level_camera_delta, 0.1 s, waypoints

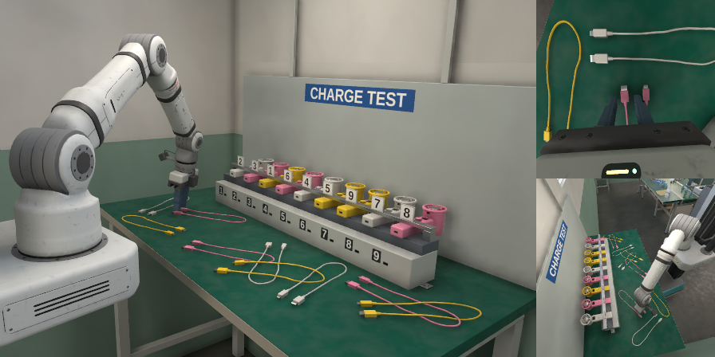R -280 439 1425, -17 98 6, 32 0 95, 31. Base. Camera 472, 1 23 97, 100 -2 0

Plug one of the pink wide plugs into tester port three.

R498520500501501500500 B499500500
